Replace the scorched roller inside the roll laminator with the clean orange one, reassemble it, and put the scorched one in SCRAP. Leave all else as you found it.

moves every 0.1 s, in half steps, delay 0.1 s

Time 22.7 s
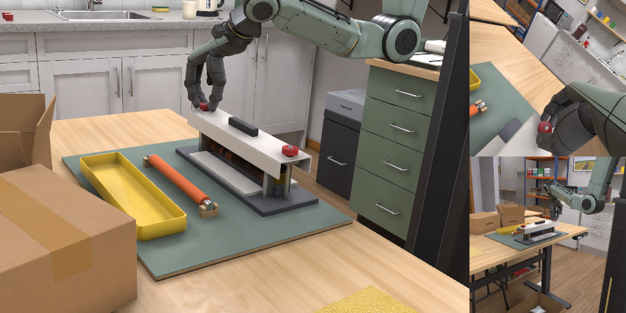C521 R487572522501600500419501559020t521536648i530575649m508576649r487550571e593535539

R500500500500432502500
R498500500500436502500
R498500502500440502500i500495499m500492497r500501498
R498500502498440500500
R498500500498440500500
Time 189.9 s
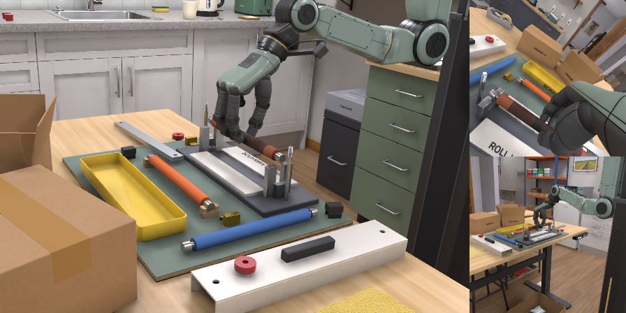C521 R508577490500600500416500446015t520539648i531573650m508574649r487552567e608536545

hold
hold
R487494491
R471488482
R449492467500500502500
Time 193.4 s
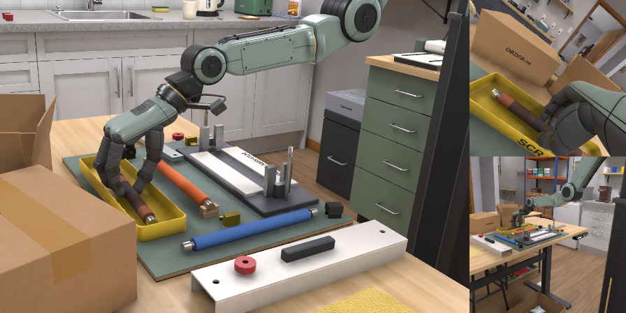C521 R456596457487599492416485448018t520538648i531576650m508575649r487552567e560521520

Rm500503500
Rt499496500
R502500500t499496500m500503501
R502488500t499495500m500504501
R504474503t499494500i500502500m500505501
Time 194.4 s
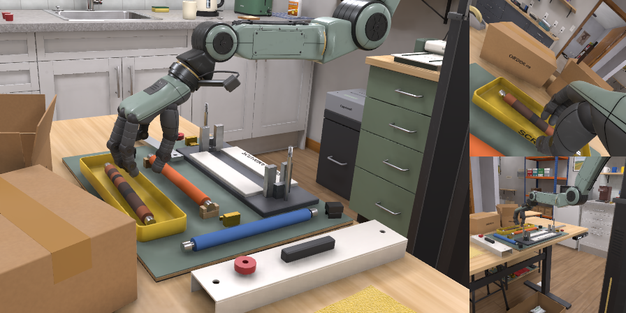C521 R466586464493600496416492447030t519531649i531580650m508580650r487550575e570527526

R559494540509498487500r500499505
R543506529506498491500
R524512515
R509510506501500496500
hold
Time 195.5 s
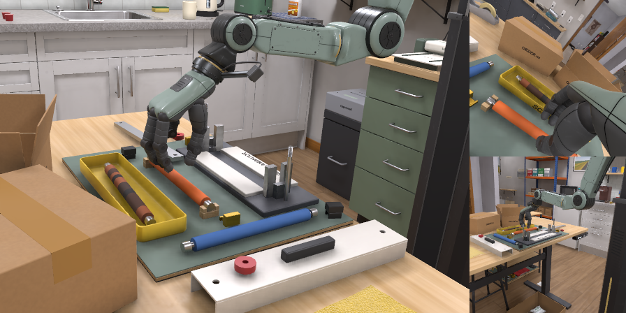C521 R477589471500600500416500446030t519531649i531580650m508580650r487549579e577530530

R502526500t501503500i500498500m500498500
R500522500t501506500i500495500m500496500
R500520500t500506500i500495500m500496500
Rt500505500i500495500m500495500
Rt500505500i500499500m500495500
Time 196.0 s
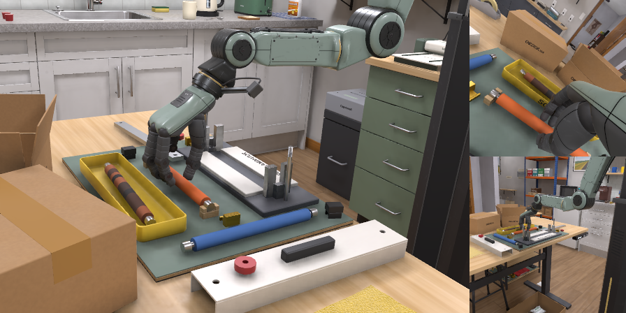C521 R477595471500600500416500446020t520537649i531576650m508577650r487549579e576530530

R500500500t500500499m500495500
Rt501508498i499495499m500498499
Rt502520493i498489497m499493496r500500497
Rt503531489i498485495m499487494r500500496
Rt503531488i498485495m499486494
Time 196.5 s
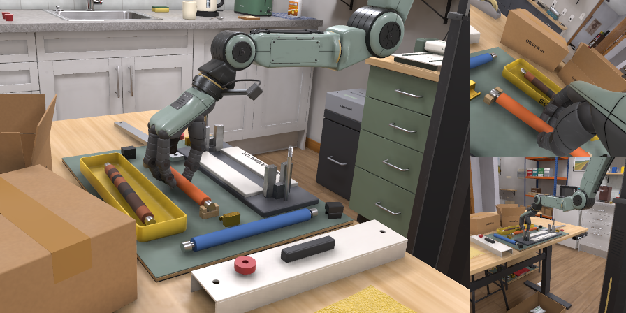C521 R477595471500600500416500446016t520539648i531574650m508574650r487549578e576530530

Ri498484494r500500497
R500496502r500500497
R500478502m499486493r500500497
R505458503r500501497
R527440516r500501497
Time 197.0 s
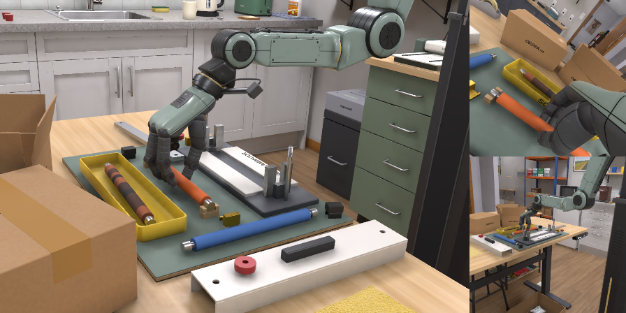C521 R477592471500600500416500446015t519539648i531574650m508574650r487549573e577531530

R549434530
R567440544498500498500r500501497
R578450550496500497500
R581462553496500497500
R581474553499500496500r499501499
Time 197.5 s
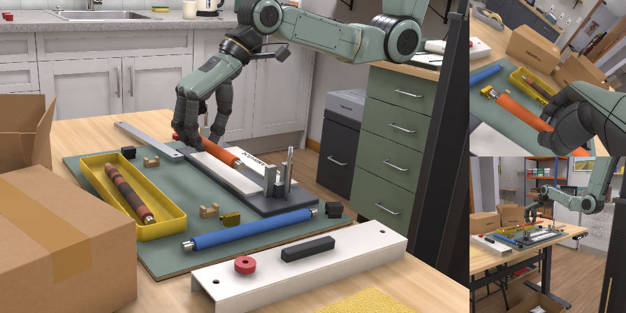C521 R493577481500600498416499446015t519539648i531574650m508574649r487551568e595535540

R571488545
R554502535
R529516518498500498500
R509522506
R502514500
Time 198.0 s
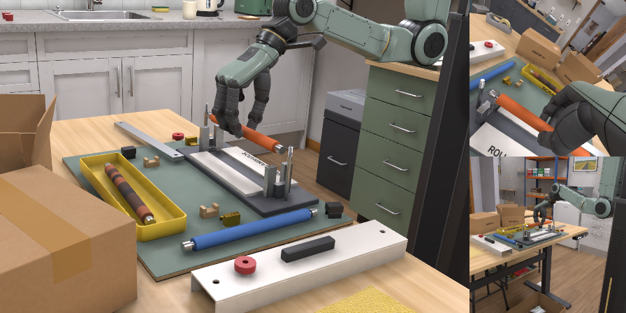C521 R508577490502600497416500446015t519539648i531574650m508574649r486551568e608536545

hold
hold
hold
R500500502
R498502500500502500500
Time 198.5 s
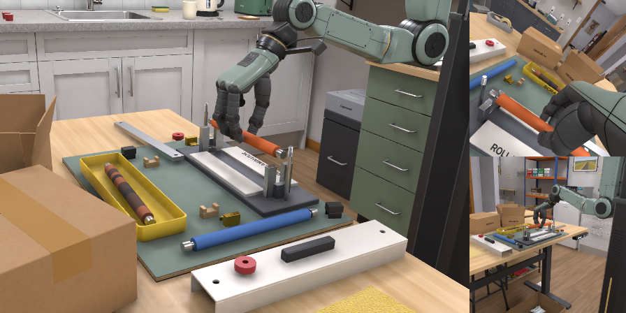C521 R508578490502600497416500446015t519539648i531574650m508574649r486551568e608536545

R500506500
R500508500
R500508500
R500506500
R500508500
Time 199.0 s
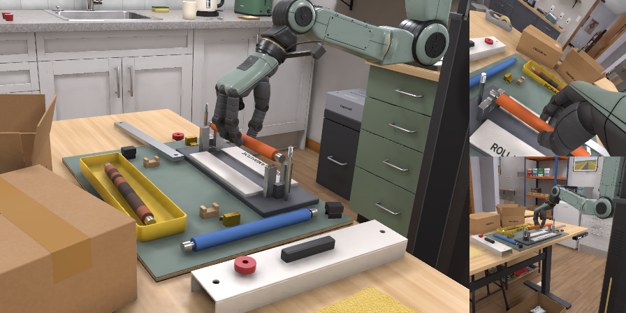C521 R508580490502600497415500447015t519539648i531574650m508574649r486551568e608536545

R500510500
R502508500
R502508500
R500508500
R500508500
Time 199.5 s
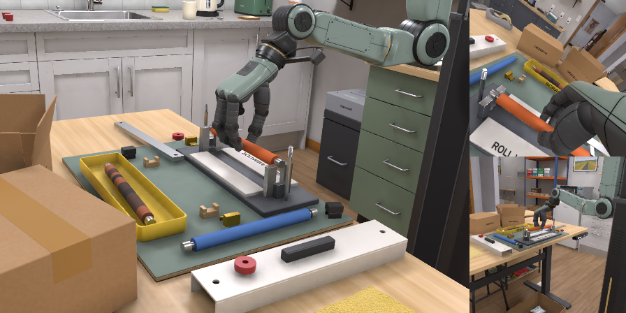C521 R508583490502600497415500447015t519539648i531574650m508574649r486551568e608536545

R500508500
R500508500
R500508500
R500508500
R500508500
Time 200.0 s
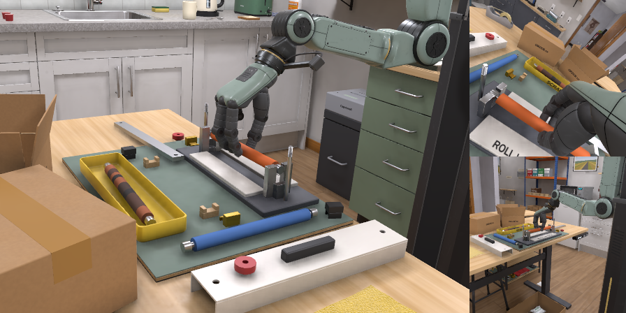C521 R508586490502600497415500447015t519539648i531574650m508574649r486551568e609536545

R502508500
R502510502
R499510504
R497508504
R498508502
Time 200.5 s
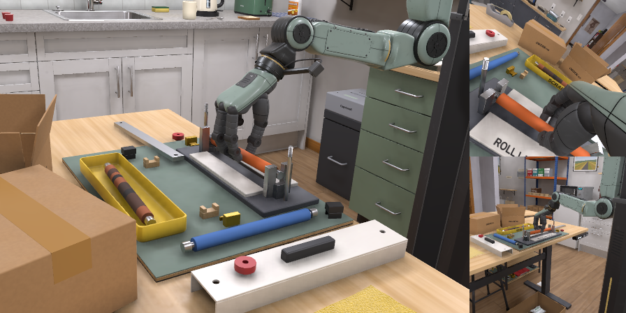C521 R507589490502600497415500447015t519539648i531574650m508574649r486551568e609536546

R500508500
R502506500502500500500
R502506500
R500506498502500502500
R500506498504500503500
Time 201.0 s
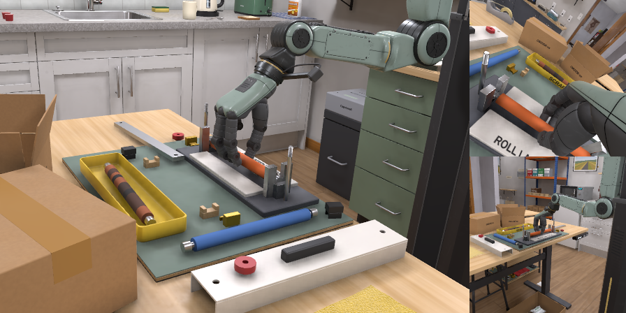C521 R508591490502600498415500447015t519539648i531574650m508574649r486551568e609536546

R502506498
R502504500
hold
R500500500
hold
Rt504529489m500487494
R500502500t502514496i498492498m500493498
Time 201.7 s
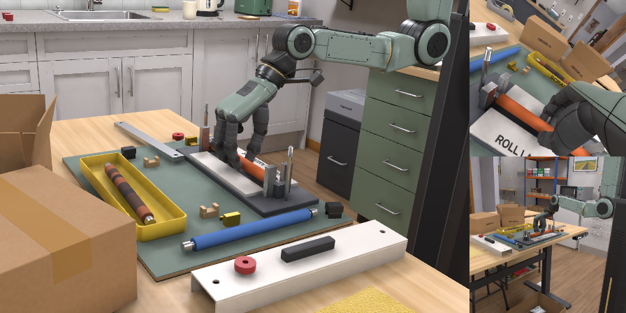C521 R508592490501600499415500447016t519539648i531574650m508574649r486551568e609536546

Rt500499500i500501500m499500500
Rm499501500
R500502500502500500500
Rt500500499i500501500m500501500
Rt500499500i500502500m500502500
Rt500495500i500506500m500506500r500499501
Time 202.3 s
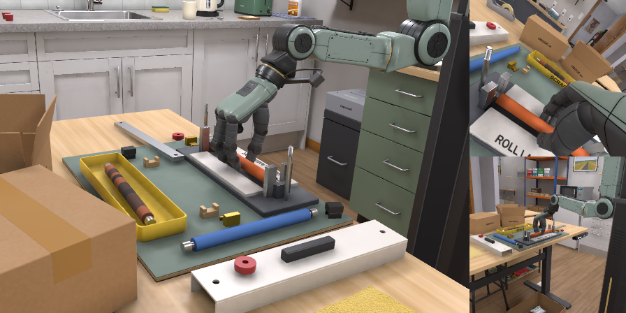C521 R508593490500600500415500447020t519536648i531576650m507576650r486551568e609536546

Rt500494500m501506500r500498506
R500492500t500496500i500503500m501503500r501497508
R500478500r501498508
R500464500r500499506
R500450500
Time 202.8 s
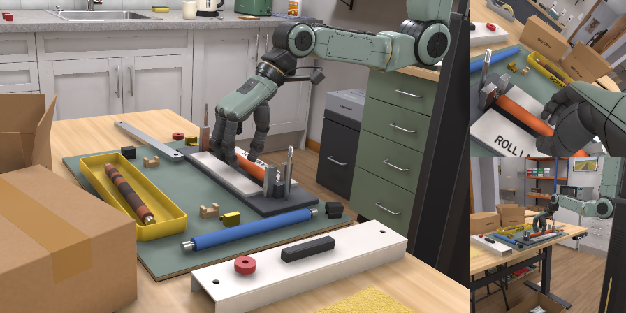C521 R508589490500600500415500447031t519531648i531581650m508581650r487548577e609536546

R500452500r500500502
R500466500
R500482500
R500492500
hold
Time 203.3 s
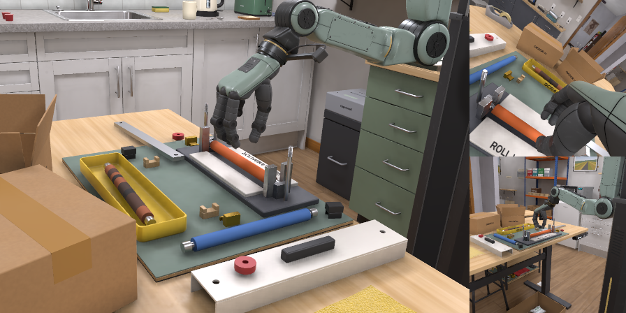C521 R508580490500600500415500447031t519531648i531581650m508581649r487548579e608536545

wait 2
Rt500499501i499503501m500498500
Rt500489502i497515503m499488493
Rt500473502i494529502m498478472
Rt501465500i491536498m499474451
Rt501468497i492528496m502485456
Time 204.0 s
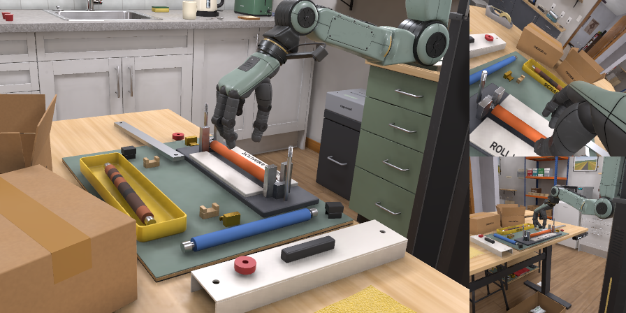C521 R508580490500600500415500447058t519506651i525610652m507557620r487548579e608536545

Ri495515496m501495474
Rm500498490
Rt500497499i499502499m500500494
Rt500499500i499499500
R499492494t500503501i499496501
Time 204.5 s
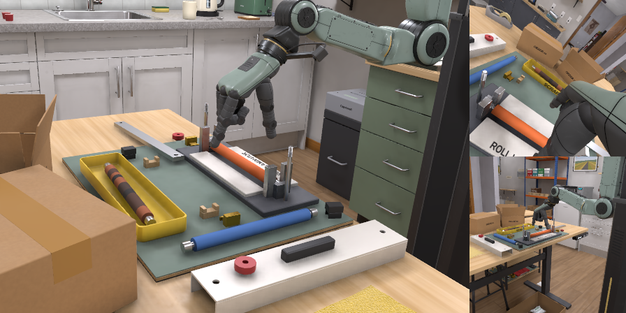C521 R508580490500600500415500447080t520488648i520622649m508552591r487548579e608536545

R499476485t500507501i500494500
R497470463t500510501i500493500
R495476434502500500500t500511500i500492499
R495488413t500510500i500492500
R493496405502500502500t500510500i500491500
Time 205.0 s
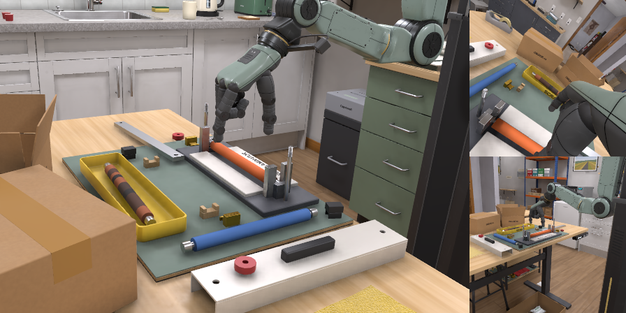C521 R507574479500600501415500447062t520500649i520610650m508552590r487548579e601536541

R493504403504498503500t500510500i500490500
R495512403504498503500t500511500i500490500
R494520407t500510500i500490500
R494526409502498502500t500510500i500490500
R493534413t500510500i500490500
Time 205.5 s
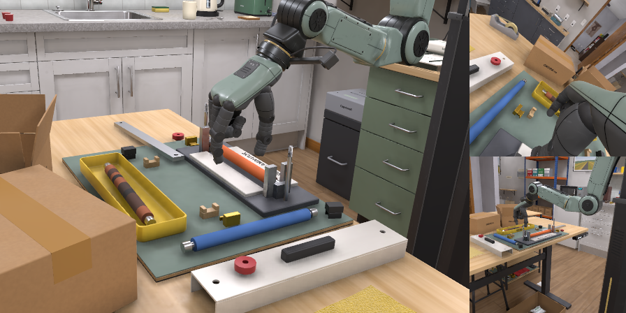C521 R505578453498600504415501447039t520515649i520594650m508552590r487548579e589533528

R495542424500500502500t500509500i500494500
R497542444500500502500t500499500i500498500
R498536471t500507499i501489498m500500498r500500499
R500524492t500501500i500497500m500501500r500500501
R500510500t500504500
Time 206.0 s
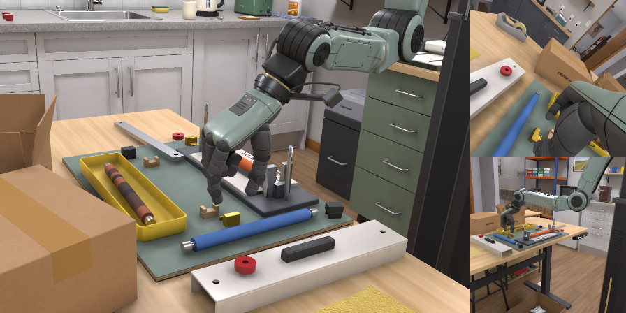C521 R504588437497600506416501446021t520526649i521581650m508552589r487548579e585530519

Rt500508499i500494499m500500499r500500499
Rt500502500i500501500m500500501r500501500
hold
R500508500500504500500m500500501r500500501
R500522500500510500500i499502500
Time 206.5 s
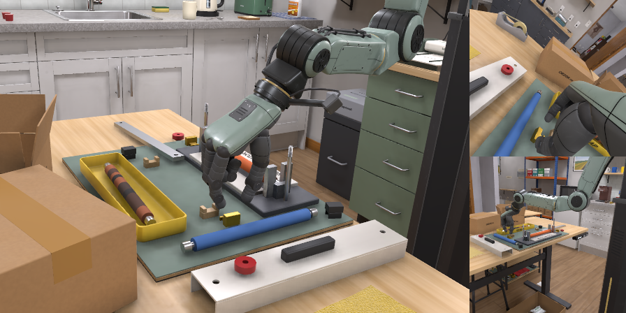C521 R504589437497600505415500447021t520528649i520584650m508553590r487549580e585530519

R500530500500510500500
R500528500t500501500i500499500
R500524500t500505500i500496500
R500522502t500506500i501495500
R500514502t500505500i500495500
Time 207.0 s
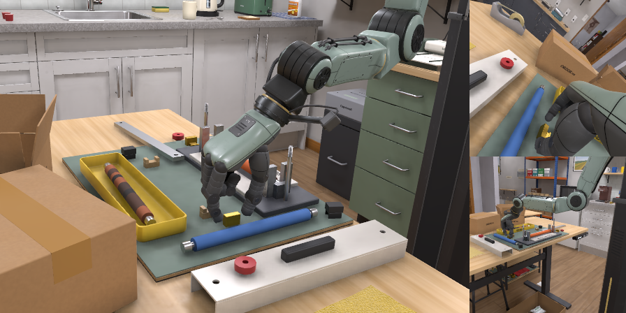C521 R504596437497600505413500451017t520531649i520582650m508552590r487548580e584530518

Rt500504500i501495500
Rt500504500i500495500
Rt500501500i500498500
Rt501508498i501492498m500500498r500500498
Rt501515495i502485495m500499496r500500496
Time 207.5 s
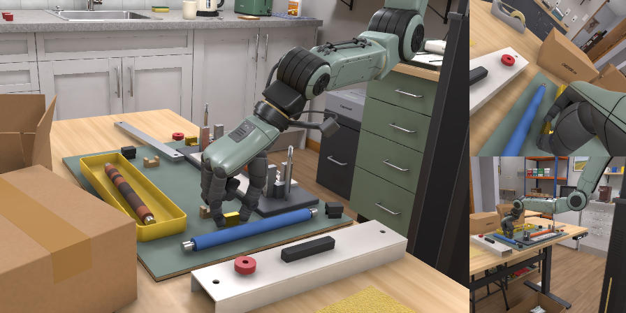C521 R504597437497600505413500451012t520534649i520578651m508552590r487548580e584530519

Rt502519494i503482494
Rm500500496r500500496
Rt502519494i503482494m500500496r500500497
R502488500m500500496r500500497
R504468503m500500496r500501497
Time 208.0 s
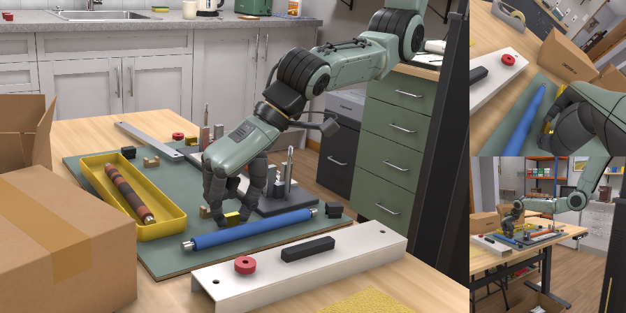C521 R504597437497600505413500451009t520536648i521577650m508552583r487548574e585530519

R512446511502500502500
R524428523503500507500t502519495i503481494m500500496r500501497
R536416536504498509500
R543412541506496511500m500501497r500501497
R548414546508496512500
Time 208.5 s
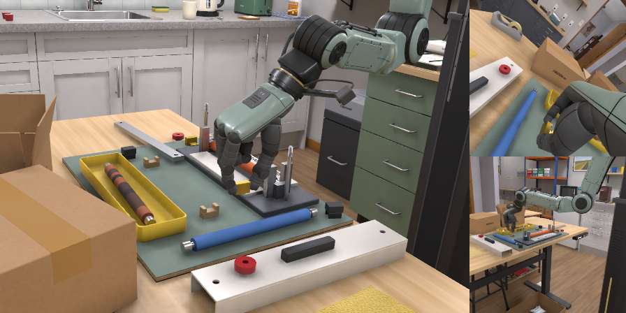C521 R510579443491599507413496450010t520535648i521577650m508552578r487550570e593533527

R551418549508496512500
R551430551508496512500m500501499r500501499
R553446553508496510500
R546480546507496507500
R532522533505498505500
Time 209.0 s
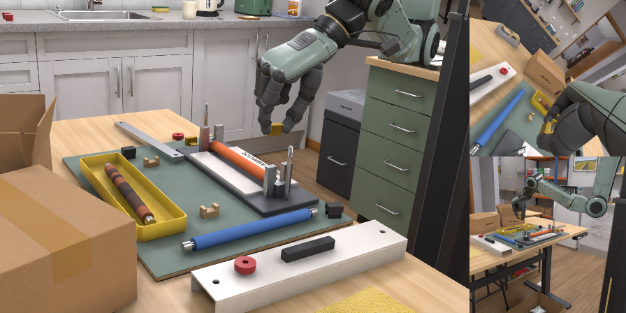C521 R524561458479597512417489446010t520535648i521577650m508554576r487551568e603536540

R516556520
R507578507502500500500
R502572500
R500550500
R500526502
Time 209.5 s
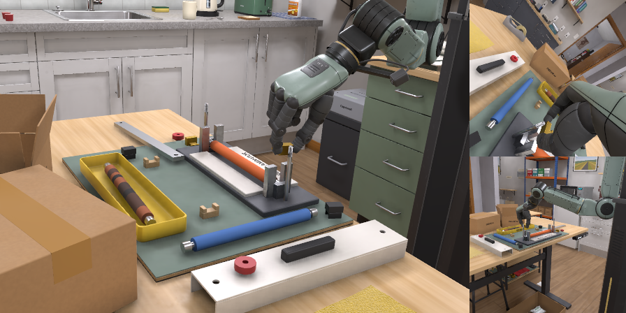C521 R527577460478597514417489446010t520535648i521577650m508554576r487551568e607536546

R500510502
hold
hold
hold
hold
R502500498502500502500
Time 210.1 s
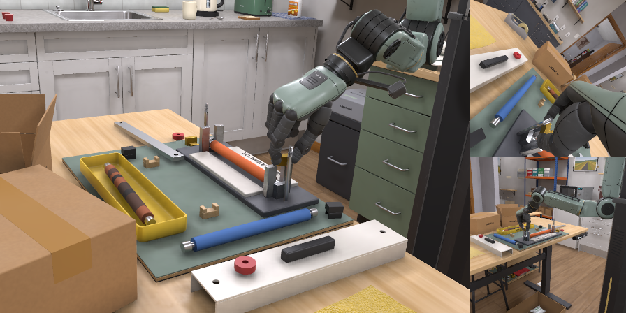C521 R527579461478597514417489446010t520535648i521577650m508554576r487551568e607536546

R503502495502502502500
R503506495
R500506498
R502504502
R504502503
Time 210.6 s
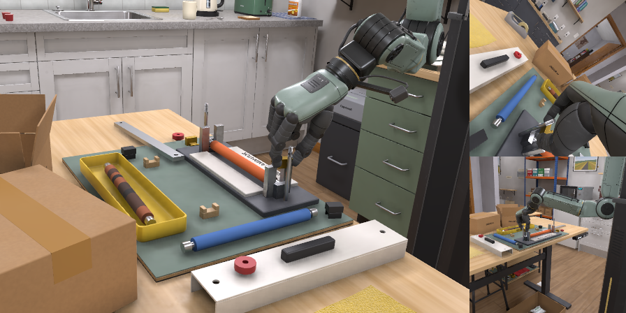C521 R527580460477596515416488446010t520535648i521577650m508554576r487551568e607536546

R502500500502500498500
R498500498505502493500
R496500497506502489500
R496500497506500489500
R496500499506498491500
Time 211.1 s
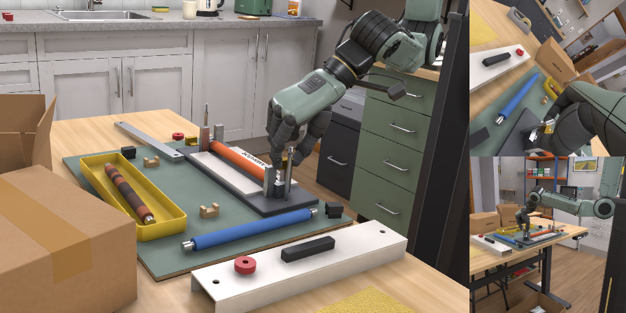C521 R527580460484597519416497446010t520535648i521577650m508554576r487551568e605536542

R495502503505500493500t503519494i502482494
R495500503501500496500
R498500502495500495500
R498500502493500495500
R498500502493500495500
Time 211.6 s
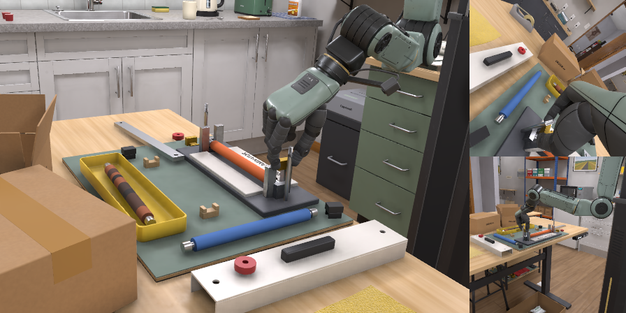C521 R526580460489598518416501446010t520536648i521577650m508554576r487551568e604536541

R497500504491500494500
R497502504489500494500
R500504502491500494500
R500506502493500496500
R498506502
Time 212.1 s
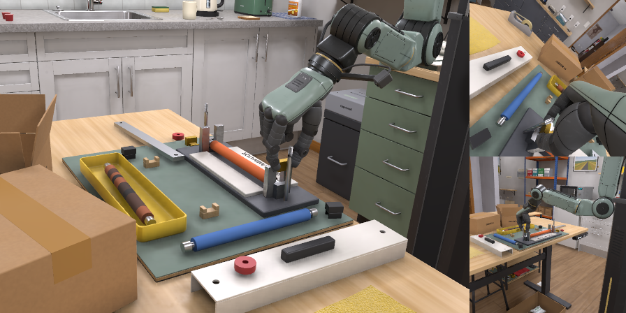C521 R526581461494599510416500446011t520535648i521577650m508554576r487551568e605536543

R500506500496500499500
R500506500
R500508500498500498500
R500510500
R500510500
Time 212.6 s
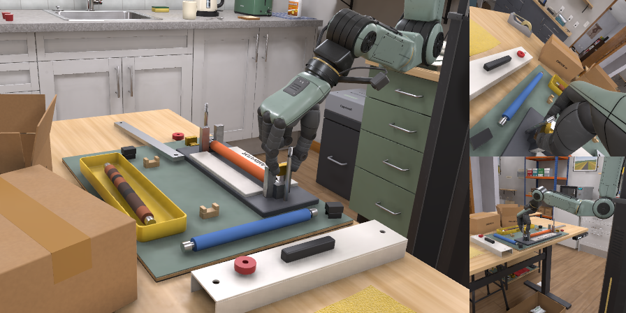C521 R526584461496600508416500446010t520536648i521577650m508554576r487551568e605536543

R500510502
R500508502498500500500
R500508500
R500510500
R500510500
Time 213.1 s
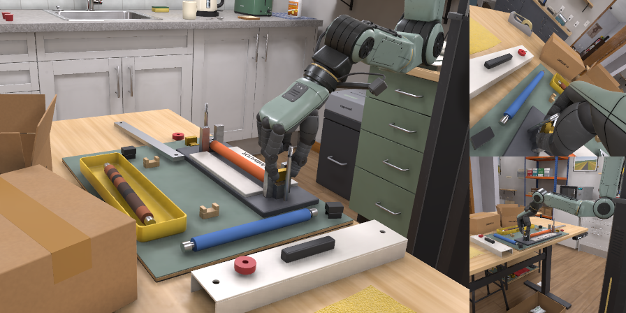C521 R526587461496600507416500446010t521536648i521577650m508554576r487551568e605536544

R500508502
R500506502498500500500
hold
hold
Rt501513497i502487497
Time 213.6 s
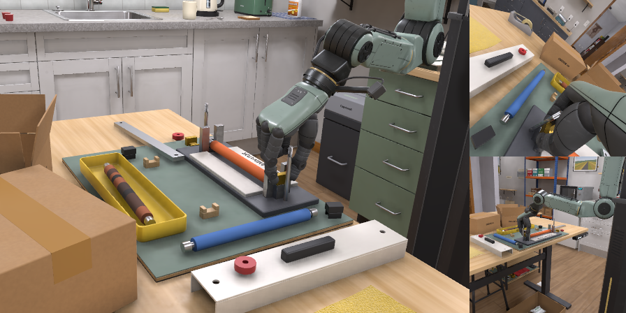C521 R526588461496600506416500446010t521536648i521577650m508554576r487551568e606536544

Rt500504499i500496499
Rt500499500i500501500
R500502500
Rt500499500
Rt500499500i500501500
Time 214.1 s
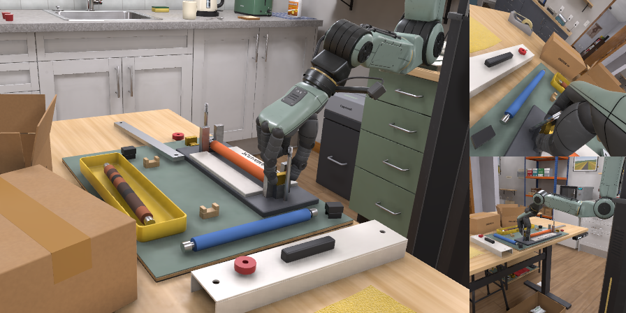C521 R526588461496600506416500446013t521534649i520579650m508554576r487551568e606536544

Rt500497500i500503500
R500496500t500494500i499506500m500499504r500499504
R500480500t499493500m500498508r500499506
R500462500t499496500m500498509r500499506
R497454504t499499500m500500504r500499506
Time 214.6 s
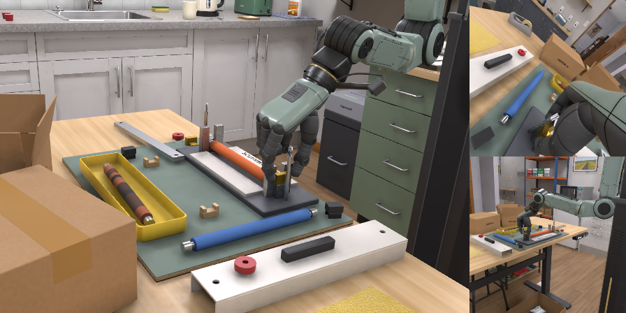C521 R526582461496600506416500446022t520527649i520585650m508551584r487550574e606536544

R492454511m500500503r500499506
R480460531498500498500m500500503r500499505
R465464550496500497500
R454464568495500495500m500500503
R447466579493500495500
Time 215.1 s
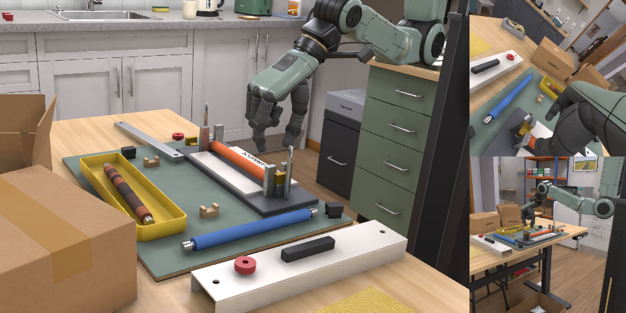C521 R519572471498600503416500446022t520527649i520585650m508551587r487549580e606536544

R445470581491500494500m499501502
R447474579489502494500
R448478577489502494500
R447482579489500492500
R445484581489500492500
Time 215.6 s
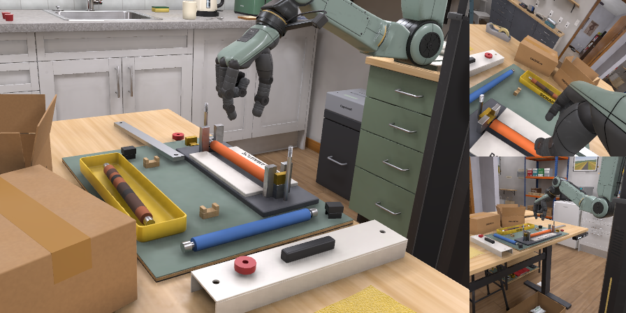C521 R505565493505600492416500446022t520527649i520585650m508552589r487549580e602536543

R443488582487500491500
R442494584487500491500
R442500588487502491500
R442510588487502491500
R442520586487500491500
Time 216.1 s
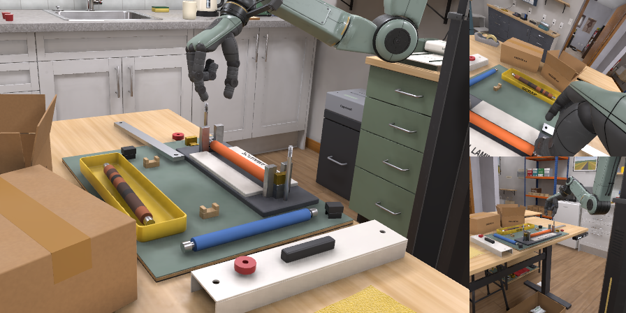C521 R489564517513597478416500446022t520527649i520585650m508552589r487549580e587534545

R445536581489500492500
R449554573491500494500
R460568559493500495500
R473580542495502497500
R485576524496502497500
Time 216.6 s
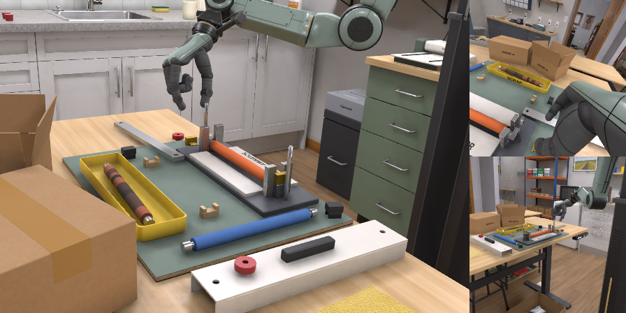C521 R477580535520593469416500446022t520527649i520585650m508552589r487549580e572530553

R494558509
R498536502
hold
hold
R502500500500500500500
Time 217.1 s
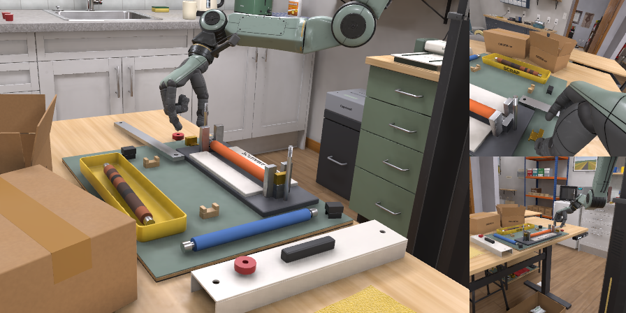C521 R476589536520593468416500446022t520527649i520585650m508552589r487549580e570529553

hold
hold
R500514498500498500500
R502526498
R502528500
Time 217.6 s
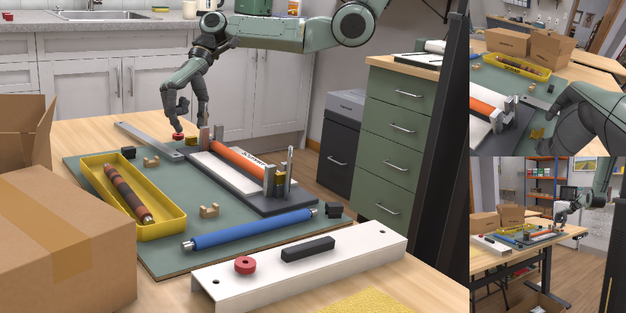C521 R476592536521592468416500445022t520527649i520585650m508552589r487549580e570529554

R500526500t500501500i500497500
R500524500t500505500i501494500
R500520500
R500510500t500504500i501494500
R500502500t499504500i500494500
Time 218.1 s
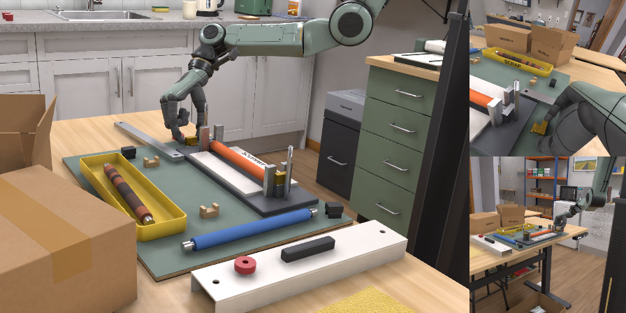C521 R476597536521592468416500445014t520532649i521579650m508552589r487549580e569528554

Ri500494500
R500500500500498500500t500499500i500498500
Rt501506499i501493498m500500499r500500499
Rt502514496i502486495m501500496r500500496
Rt502520495i503482494
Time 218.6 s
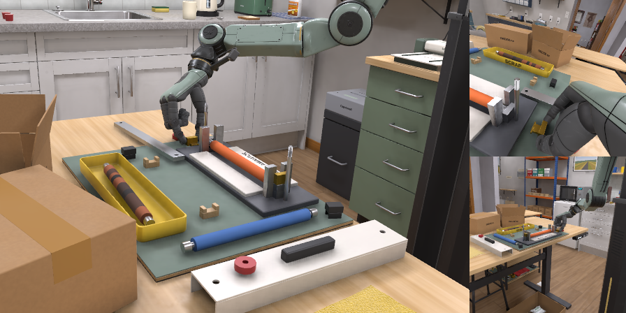C521 R476597536521592468417500445012t520533649i521575650m508552588r487549578e568528554

Rm500500496r500500496
R500496500t502519494i503482494m500500496r500500497
R500482500m500500496r500500497
R500462500m500500496r500500497
R502438498496500501500t502519495m500500496r500501497
